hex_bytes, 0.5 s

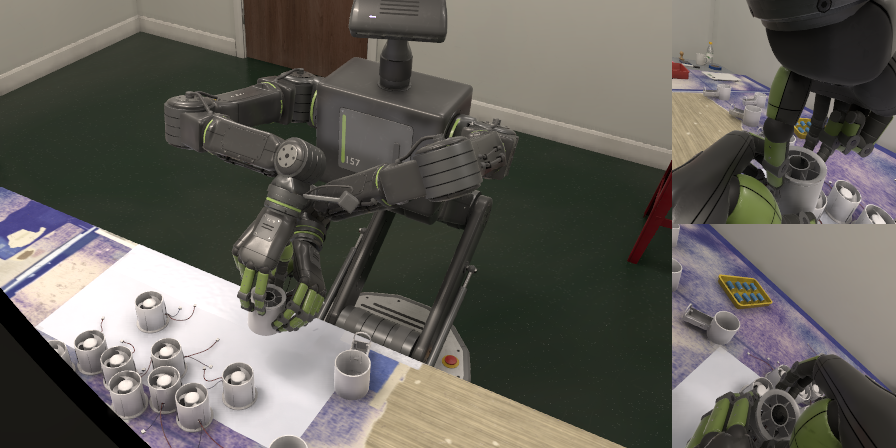R -94 775 846, -7 100 -3, -48 -6 -87, 51, tips 15 14 125, 25 79 126, 6 80 126, -10 42 56, -22 42 51. L -92 820 847, -61 57 -55, -58 17 80, 51, tips 25 -13 124, 21 -80 126, 5 -76 126, -13 -67 120, -28 -68 109. Camera 941, 1 60 80, 100 -2 0

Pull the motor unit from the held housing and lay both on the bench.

8008008008008008009F6800800800800800800800800800800800800800800800800800800800800800A00800800800800800800800800800800800800800800800
